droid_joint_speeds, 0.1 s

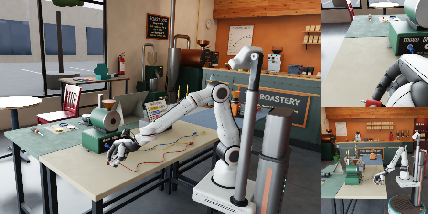R joints -46 11 116 -79 33 134, 570 417 60, 26 51 -82, 89 -45 0, 1, tips 24 51 154, 26 82 156, 9 64 89, -14 61 80, -31 60 72. Torso joints 347. Base. Camera -329 1309 691, 53 -81 -24, -83 -56 4

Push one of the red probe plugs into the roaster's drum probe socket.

[0.13, 0.02, -0.11, 0.04, 0.60, -0.03, 1.00, 0.000, 0.000, 0.000, 0.000, 0.000, 0.000, 0.000, 0.000, 0.000, 0.000, 0.000, 0.000, 0.000, 0.000, 0.000, 0.000, 0.000, 0.000, 0.00]
